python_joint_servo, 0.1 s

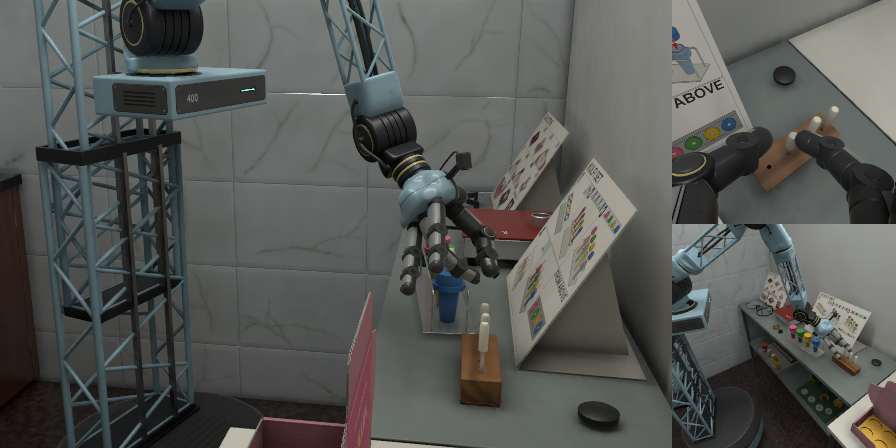R joints 21 54 9 111 18 -37 71, 827 -224 163, 70 -30 -65, -36 -93 5, 20, tips 0 -23 176, 30 118 162, 0 21 178, -30 125 157. Torso joints 676. Camera 1110 -1269 527, -43 86 -27, 89 45 0
arm.servo_j([0.373, 0.947, 0.162, 1.940, 0.309, -0.639, 1.240])
arm.gripper.move(0.020)
arm.move_thumb(0.000, -0.023, 0.176)
arm.move_index(0.030, 0.118, 0.162)
arm.move_middle(0.000, 0.021, 0.178)
arm.move_ring(-0.030, 0.125, 0.157)
torso.move(0.676)

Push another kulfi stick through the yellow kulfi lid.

arm.servo_j([0.398, 0.972, 0.162, 1.895, 0.282, -0.622, 1.242])
arm.move_index(0.030, 0.124, 0.156)
arm.move_ring(-0.030, 0.124, 0.157)
